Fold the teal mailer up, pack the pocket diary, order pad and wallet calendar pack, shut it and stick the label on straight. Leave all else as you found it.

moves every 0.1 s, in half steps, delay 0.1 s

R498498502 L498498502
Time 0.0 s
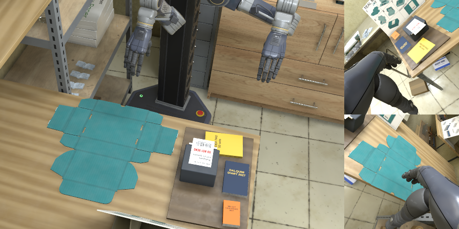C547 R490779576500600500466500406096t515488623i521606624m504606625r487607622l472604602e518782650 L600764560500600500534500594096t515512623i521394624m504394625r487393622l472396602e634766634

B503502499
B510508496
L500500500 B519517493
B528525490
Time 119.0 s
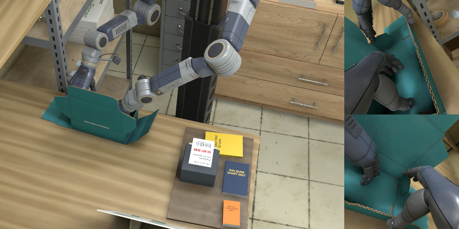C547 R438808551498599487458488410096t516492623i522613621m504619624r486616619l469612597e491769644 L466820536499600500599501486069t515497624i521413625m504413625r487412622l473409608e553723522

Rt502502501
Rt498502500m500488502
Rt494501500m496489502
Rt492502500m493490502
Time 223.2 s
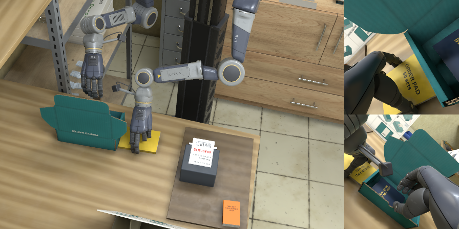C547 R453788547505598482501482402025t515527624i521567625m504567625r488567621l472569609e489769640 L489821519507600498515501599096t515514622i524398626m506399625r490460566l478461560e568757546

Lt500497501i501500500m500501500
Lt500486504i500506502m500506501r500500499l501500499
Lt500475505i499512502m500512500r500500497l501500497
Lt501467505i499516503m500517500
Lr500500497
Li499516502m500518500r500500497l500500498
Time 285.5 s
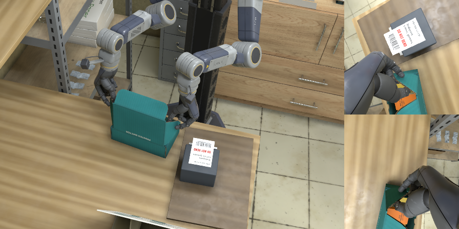C547 R466783529538579452438561550003t515535623i517562625m506543572r490540564l479539558e507744605 L518783507439579492421440508012t516471625i515433626m506457574r490460566l478461560e582752564

R525500505490466515500t501502500i500495499m500500497r500500497l501501497 L485500522483532494500
R521500503490470513500t500498501i499499500m500500497r500500497 L486500518483530496500t498501500i500504499
R517500504491476509500t499495501i499501500m500500497r500500497 L488498514486524498500
R508500503497486504500t499495501i499502501m500500497r500501498l500501499 L493498509492514499500t499500500
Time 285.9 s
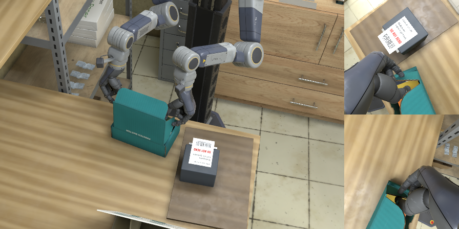C547 R471783530540580455423556531000t516537623i516560624m507544569r490540561l479540555e509749612 L515784512441580496423445532012t516472624i515433626m506457575r490460566l478461560e584754566

Rt500492501i499506501m500499504r500500502l500498503 Li500505499
Ri499506501
R502498502498500500500t500495501i499505501m500500504
R500498502m500500502r500500502l500500502
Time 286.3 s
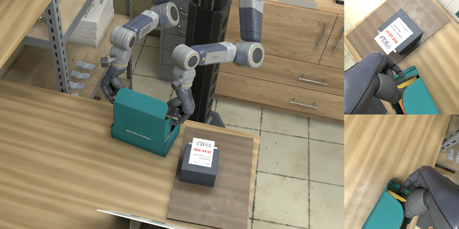C547 R472783530541580456421555527010t515530624i515567625m507543572r490540562l479538557e509749612 L515784512441581497424446537011t515472624i515434626m506457575r490460566l478461560e584754566

Rm500501502r500500502
Rr500500502
Ri500498500r500500502l500501501
Li501505499
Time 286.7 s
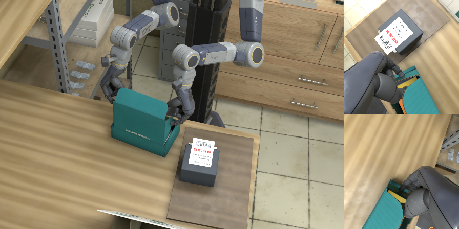C547 R472783530540580456421555527013t515528624i515569626m507543574r490540565l479539559e509749612 L515784512441581497424446537011t515472624i515434626m506457575r490460566l478461560e584754566

Rt500505500i500497499l500501501 Lt500495500i500502499
Li500501500
R502500504498498500500 L499498504498502500500
Rt500504500i500498500 L499500504t500496500i500501500
R502500504498500502500t500504500i501499500 L499500504498502500500t500496500i500501500
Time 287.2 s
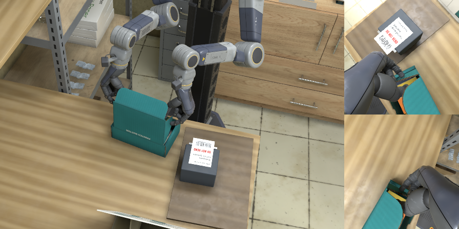C547 R472783530541580456420555526008t515533624i515568625m507544574r490540566l479539559e510750613 L515783512441580496425446538007t515467624i515433626m506457575r490460566l478461560e585754567

R502500504496500502500t500504500 L499500504496502501500t500496500
R502500504496498502500t500504500 L498500502496502502500t500496500
R501502504496498502500t500504500i500498500 L496500502496502502500t499496500
R501500504496498502500t500504500 L496500502496504501500t499496500
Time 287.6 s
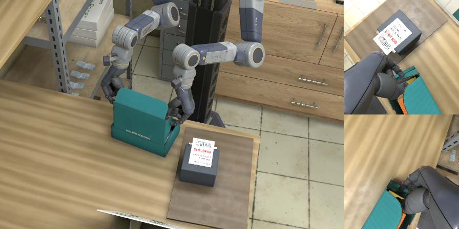C547 R472784530539580454419554524004t515537624i515568626m507544574r490540566l479539559e510751614 L515784512440580496426446540002t515462624i515433626m506457575r490460566l478461560e585755568

R502500504t500504500 L498500502496504501500t500496500
R502502504496498501500i500497499 L499500504496502501500t501499499i501505499
R502502504496498502500t500506498i501490498m499500499r500501499l500500499 L499502504496502501500t501495498i501510498m500500498r500500499l501500499
R502500504496500502500m500500498r500501498l500500498 Lm500500497r500500498l501500498
